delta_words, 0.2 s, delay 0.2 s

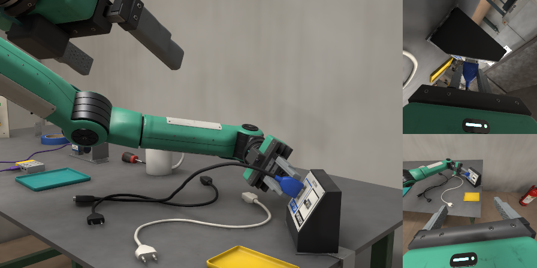R -79 9 468, 49 51 71, 84 -7 -53, 110. L 172 262 879, 31 21 -93, 50 -87 -3, 33. Camera 358, 0 18 98, 100 0 0

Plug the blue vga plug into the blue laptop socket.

R left 1 near 1 tipaway 0 L left 2 tipaway 0 open 13
